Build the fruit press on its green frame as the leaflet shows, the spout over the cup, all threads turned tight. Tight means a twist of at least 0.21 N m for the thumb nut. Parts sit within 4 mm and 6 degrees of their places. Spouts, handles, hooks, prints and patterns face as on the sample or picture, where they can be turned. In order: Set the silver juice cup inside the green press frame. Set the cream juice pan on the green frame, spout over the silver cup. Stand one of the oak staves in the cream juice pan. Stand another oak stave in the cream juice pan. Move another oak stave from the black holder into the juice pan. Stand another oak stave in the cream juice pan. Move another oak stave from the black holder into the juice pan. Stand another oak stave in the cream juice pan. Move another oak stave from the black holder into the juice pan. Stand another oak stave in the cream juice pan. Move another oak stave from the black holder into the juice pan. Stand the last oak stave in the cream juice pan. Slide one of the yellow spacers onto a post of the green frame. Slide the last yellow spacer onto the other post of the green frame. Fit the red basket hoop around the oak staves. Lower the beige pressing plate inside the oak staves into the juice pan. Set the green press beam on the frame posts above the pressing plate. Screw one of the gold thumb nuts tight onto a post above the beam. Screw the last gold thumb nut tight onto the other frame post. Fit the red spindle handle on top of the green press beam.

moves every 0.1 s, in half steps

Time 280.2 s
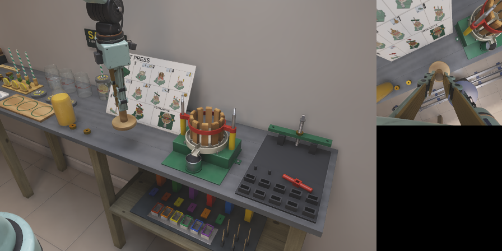C534 R435633491499600502547502412027e408457420

R584466439
R590466447496504499500
R595466454496504499500
R600466463497504497500
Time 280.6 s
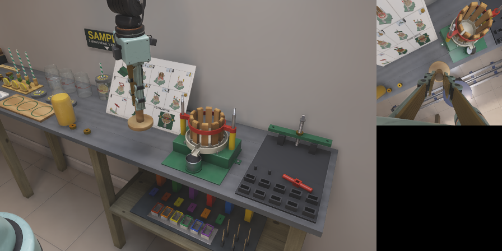C534 R454626479498600501545502411027e416454410

R603466472498504496500
R605466481498504496500
R607466491
R608468502497504497500
